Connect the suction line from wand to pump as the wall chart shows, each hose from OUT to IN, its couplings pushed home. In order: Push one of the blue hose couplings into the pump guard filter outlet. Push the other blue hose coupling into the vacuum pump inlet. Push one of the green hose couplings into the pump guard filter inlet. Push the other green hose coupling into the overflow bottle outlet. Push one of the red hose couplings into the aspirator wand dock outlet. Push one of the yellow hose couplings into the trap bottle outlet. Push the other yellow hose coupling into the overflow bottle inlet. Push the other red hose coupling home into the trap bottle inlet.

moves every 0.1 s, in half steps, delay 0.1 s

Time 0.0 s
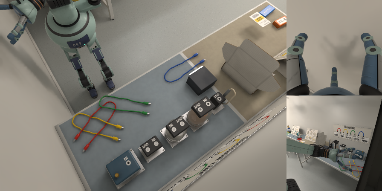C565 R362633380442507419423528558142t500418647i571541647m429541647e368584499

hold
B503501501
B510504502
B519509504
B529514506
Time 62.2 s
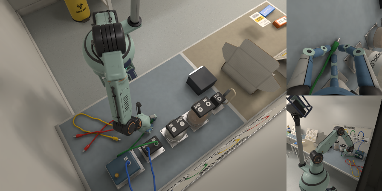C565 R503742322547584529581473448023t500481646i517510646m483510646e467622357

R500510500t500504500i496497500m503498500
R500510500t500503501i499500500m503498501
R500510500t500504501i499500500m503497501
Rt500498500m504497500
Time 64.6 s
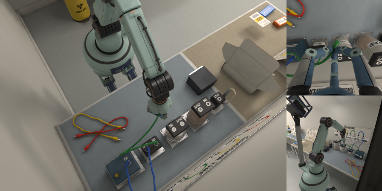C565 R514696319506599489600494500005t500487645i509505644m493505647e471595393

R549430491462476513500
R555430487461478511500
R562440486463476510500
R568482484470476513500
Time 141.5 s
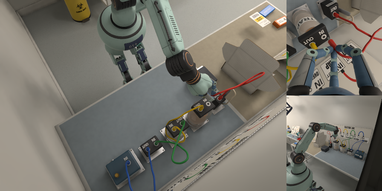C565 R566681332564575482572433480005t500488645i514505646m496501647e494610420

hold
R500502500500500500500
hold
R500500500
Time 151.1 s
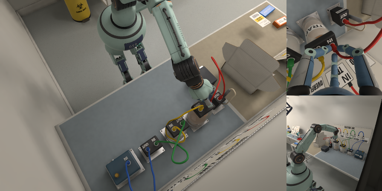C565 R566692332553584486581445478028t500478647i519511646m482511647e498615417

R486472503
R471460509i502501500m498501500
R456442522500502500500
R446426535
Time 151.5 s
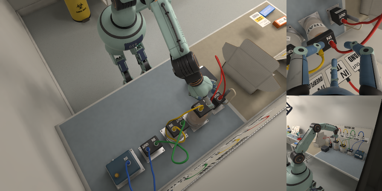C565 R563686333553584486581445478060t500462647i533519647m467519646e496611419

R450420549502502502500
R454424560
R460430567504498501500
R461430573
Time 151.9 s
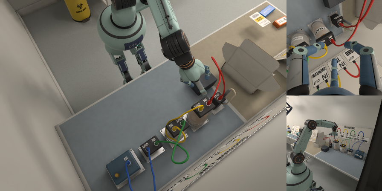C565 R552670343552584485580446476060t500462647i533519647m467519647e489599431

R461430573
R463430572502498502500
R463432572
R463432572500498500500
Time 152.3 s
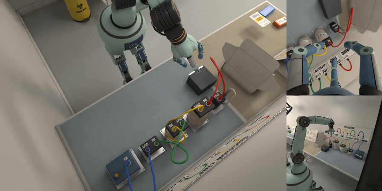C565 R544654359553584487581446476060t500462647i533519647m467519647e482590448

R468440565498498500500
R471450554498500500500
R481466535498500500500
R490478521
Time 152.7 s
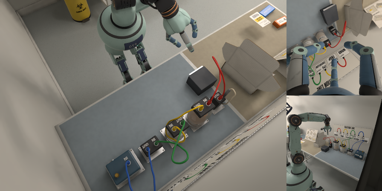C565 R536641373553584486581445478060t500462647i533519647m467519647e476585464

R496490509
hold
hold
hold
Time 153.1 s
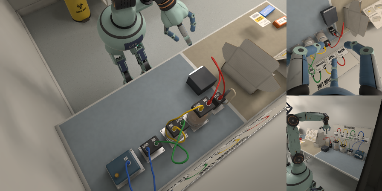C565 R535638376553584486581445478060t500462647i533519647m467519647e475584467

hold
hold
hold
hold
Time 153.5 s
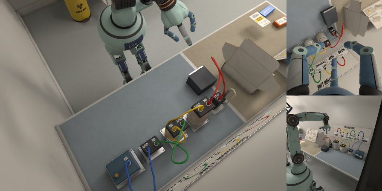C565 R535638376553584486581446478060t500462647i533519647m467519647e475584467

hold
hold
hold
hold
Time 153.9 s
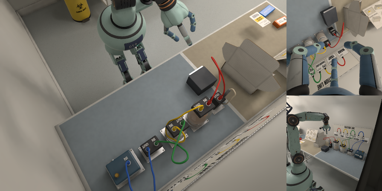C565 R535638376553584486581446478060t500462647i533519647m467519647e475584467

done
